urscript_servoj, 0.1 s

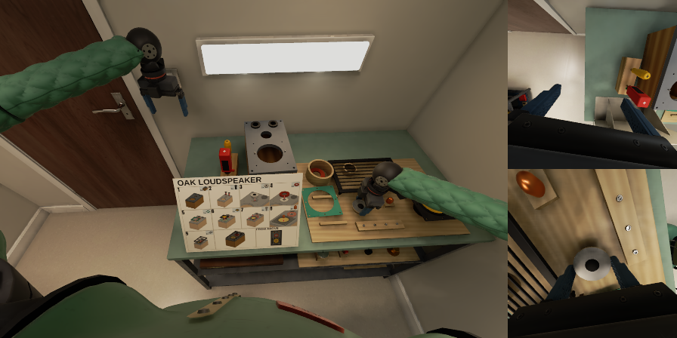R joints 42 65 -70 115 62 -76 -40, 596 -376 44, 0 0 -100, -100 2 0, 65. L joints 71 65 -68 112 84 -97 45, 705 391 356, 0 0 -100, 0 -100 0, 110. Torso joints 828. Base. Camera 138 10 781, 62 8 -78, 13 -99 0
servoj([0.7275, 1.1411, -1.2203, 2.0035, 1.0804, -1.3187, -0.6912]) # right
rq_move(105) # right
servoj([1.2475, 1.1327, -1.1900, 1.9577, 1.4740, -1.6974, 0.7927]) # left
rq_move(0) # left
set_torso([0.828])
set_base([0.000, 0.000, 0.0000])

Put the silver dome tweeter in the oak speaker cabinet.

servoj([0.7367, 1.1486, -1.2130, 2.0173, 1.0935, -1.3340, -0.6897]) # right
rq_move(128) # right
set_base([0.000, 0.000, 0.0003])
